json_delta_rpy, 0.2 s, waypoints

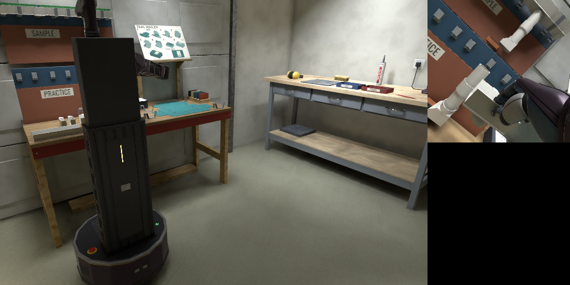R 609 -276 1005, 53 0 -85, 85 0 53, 0, tips 13 34 103, 20 43 105, 5 44 105, -8 34 48, -18 34 44. Base. Camera -1379 379 1301, 74 -57 -36, -60 -80 1

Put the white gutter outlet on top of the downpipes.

{"arm": {"position": {"x": 10.7, "y": 24.9, "z": 50.7}, "rotation": {"roll": 0.2, "pitch": -1.0, "yaw": 0.3}, "thumb": {"thumb_x": 9.4, "thumb_y": 44.3, "thumb_z": -37.6}, "index": {"index_x": -8.0, "index_y": -25.9, "index_z": -16.6}, "middle": {"middle_x": -3.3, "middle_y": -25.4, "middle_z": -19.6}, "ring": {"ring_x": 0.0, "ring_y": 0.6, "ring_z": -0.7}, "little": {"little_x": 0.3, "little_y": 0.0, "little_z": 0.0}}, "base": {"forward": -0.1, "left": 0.0, "turn_left": 0.0}}
